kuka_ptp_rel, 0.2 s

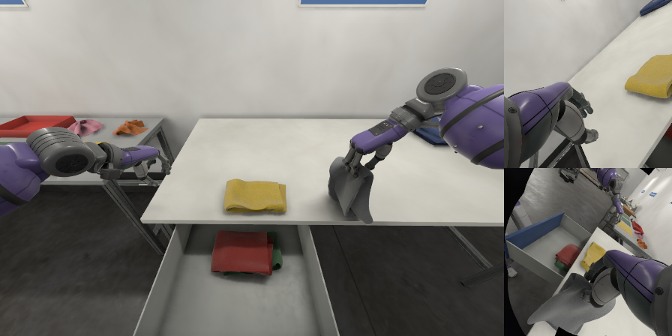R joints 102 55 -58 75 107 -95 -69, 529 -296 985, 0 -7 -100, 0 100 -7, 7, tips 15 38 123, 24 60 125, 7 61 125, -10 43 56. L joints 97 74 -74 111 66 -44 24, 552 278 943, 16 -6 -99, -93 34 -17, 32, tips 15 -23 124, 23 -70 126, 6 -71 125, -10 -40 66. Torso joints 400. Base. Head 0 40. Camera 181 0 1289, 76 0 -65, 0 -100 0

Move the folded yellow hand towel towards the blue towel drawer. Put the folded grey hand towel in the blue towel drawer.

R: PTP_REL {A1 0.48, A2 1.91, A3 0.50, A4 5.98, A5 1.99, A6 0.88, A7 4.56}
R: GRIP(0.0)
L: PTP_REL {A1 0.03, A2 0.05, A3 0.03, A4 0.09, A5 0.00, A6 -0.04, A7 0.04}
L: GRIP(32.4)
